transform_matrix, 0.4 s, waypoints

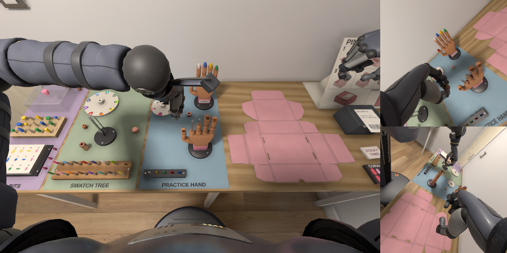R 441 -410 323, 0 0 -100, 8 100 0, 14, tips 17 26 106, 17 67 108, 6 43 74, -10 40 66, -21 39 60. L 415 39 227, -11 0 -99, -99 13 10, 10, tips 16 -34 124, 24 -59 126, 7 -59 125, -10 -41 59, -22 -40 53. Base. Head 0 56. Camera 122 0 590, 56 0 -83, 0 -100 0
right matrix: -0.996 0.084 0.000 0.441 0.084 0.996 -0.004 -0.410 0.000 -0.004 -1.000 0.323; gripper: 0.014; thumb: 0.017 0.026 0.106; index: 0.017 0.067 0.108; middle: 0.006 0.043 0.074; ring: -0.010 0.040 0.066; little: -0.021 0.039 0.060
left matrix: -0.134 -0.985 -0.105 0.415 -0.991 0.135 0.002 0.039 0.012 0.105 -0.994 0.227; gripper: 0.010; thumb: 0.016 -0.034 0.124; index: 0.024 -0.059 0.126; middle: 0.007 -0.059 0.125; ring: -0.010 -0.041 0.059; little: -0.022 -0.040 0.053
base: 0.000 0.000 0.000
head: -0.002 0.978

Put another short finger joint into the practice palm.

right matrix: -0.996 0.084 0.000 0.441 0.084 0.996 -0.002 -0.410 0.000 -0.002 -1.000 0.322; thumb: 0.016 0.027 0.106; middle: 0.006 0.044 0.073
left matrix: 0.003 -1.000 -0.002 0.412 -1.000 -0.003 -0.001 -0.030 0.001 0.002 -1.000 0.232; gripper: 0.000; thumb: 0.016 -0.039 0.123; index: 0.023 -0.055 0.124; middle: 0.007 -0.058 0.124; ring: -0.010 -0.041 0.060; little: -0.021 -0.040 0.053
